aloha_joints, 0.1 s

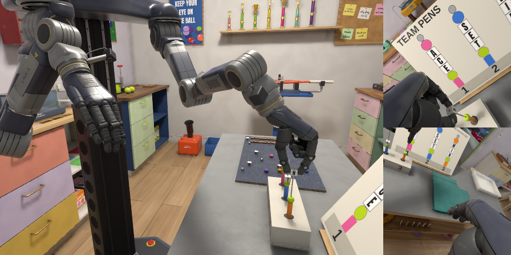R joints 83 29 -75 140 29 -104 18, 355 -240 250, 0 0 -100, 100 0 0, 96, tips 15 -12 123, 21 106 124, 4 106 125, -13 107 122, -28 104 102. L joints -22 56 -7 46 -24 -79 54, 668 23 175, 0 0 -100, -89 -45 0, 4, tips 15 -33 124, 16 -59 126, 6 -44 73, -10 -40 65, -21 -39 58. Torso joints 667. Base. Camera 826 -493 412, -64 72 -28, 75 66 -2
[-0.387, 0.974, -0.127, 0.806, -0.412, -1.382, 0.946, 0.04, 0.015, -0.033, 0.124, 0.016, -0.059, 0.126, 0.006, -0.044, 0.073, -0.010, -0.040, 0.065, -0.021, -0.039, 0.058, 1.445, 0.506, -1.305, 2.443, 0.501, -1.820, 0.316, 1.00, 0.015, -0.012, 0.123, 0.021, 0.106, 0.124, 0.004, 0.106, 0.125, -0.013, 0.107, 0.122, -0.028, 0.104, 0.102, 0.667, 0.000, 0.000, 0.000]

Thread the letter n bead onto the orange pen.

[-0.388, 0.964, -0.129, 0.784, -0.419, -1.360, 0.970, 0.00, 0.015, -0.035, 0.124, 0.016, -0.057, 0.125, 0.006, -0.044, 0.073, -0.010, -0.040, 0.065, -0.021, -0.039, 0.059, 1.444, 0.506, -1.305, 2.443, 0.501, -1.820, 0.316, 1.00, 0.015, -0.012, 0.123, 0.021, 0.106, 0.124, 0.004, 0.106, 0.125, -0.013, 0.107, 0.122, -0.028, 0.104, 0.102, 0.667, 0.000, 0.000, 0.000]
